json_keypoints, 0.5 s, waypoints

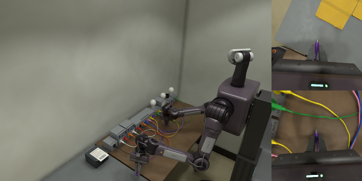R 553 -87 27, 15 -31 -94, -91 -42 0, 10. L 379 534 93, -13 36 -93, 93 37 2, 11. Base. Camera -183 1227 1132, 56 -68 -47, -77 -63 -1
{"right": {"points": [535.8, -49.2, 139.2, 567.0, -80.3, 26.6, 539.6, -92.8, 26.5]}, "left": {"points": [394.1, 491.1, 203.7, 393.2, 539.7, 92.9, 364.8, 528.4, 92.4]}, "base": [0.0, 0.0, 0.000]}

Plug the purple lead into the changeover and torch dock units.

{"right": {"points": [546.6, -119.7, 184.3, 580.7, -145.1, 71.6, 565.1, -157.9, 71.5]}, "left": {"points": [461.4, 334.4, 273.4, 484.5, 397.2, 173.3, 464.6, 398.7, 171.6]}, "base": [0.2, 0.0, 0.000]}
